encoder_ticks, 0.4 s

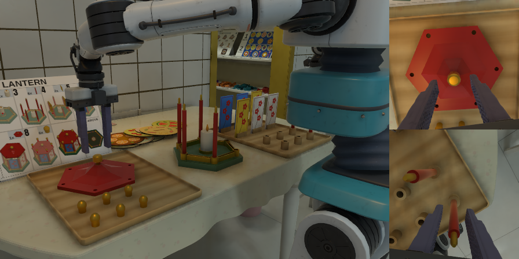R joints 88 97 -107 124 -101 75 -106, 293 -429 109, 0 0 -100, -71 -71 0, 40. L joints 78 45 -88 66 84 -81 22, 561 353 102, 0 0 -100, 0 -100 0, 56. Torso joints 393. Base. Camera -203 745 391, 67 -69 -28, -71 -70 1
3053,3148,829,3462,903,2898,843,40,2935,2555,1051,2802,3009,1124,2299,56,393,0,0,2048

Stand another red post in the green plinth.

3045,3146,823,3460,896,2885,845,0,2935,2555,1051,2802,3009,1124,2299,56,393,0,0,2048
